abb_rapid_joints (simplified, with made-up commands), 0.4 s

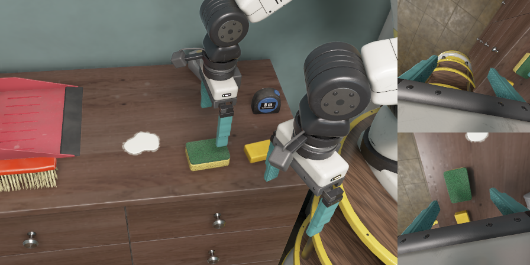R joints 23 12 4 110 -11 56 0, 491 -336 114, -1 0 -100, -23 -97 0, 110. L joints -32 18 -2 96 -8 71 33, 511 -50 201, 0 0 -100, 0 -100 0, 110. Camera 870 220 810, -35 -57 -74, -88 48 5
T_ROB_R: MoveAbsJ [22.9,11.7,3.8,109.7,-11.4,56.2,0.4], v10, fine, tool0;
T_ROB_R: g_MoveTo 110.0;
T_ROB_L: MoveAbsJ [-31.8,18.4,-2.2,95.7,-7.8,70.5,32.6], v10, fine, tool0;
T_ROB_L: g_MoveTo 110.0;

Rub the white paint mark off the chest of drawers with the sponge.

T_ROB_R: MoveAbsJ [21.8,15.8,3.4,110.4,-12.1,51.3,4.3], v100, fine, tool0;
T_ROB_L: MoveAbsJ [-31.8,18.4,-2.2,95.7,-7.8,70.6,32.6], v10, fine, tool0;
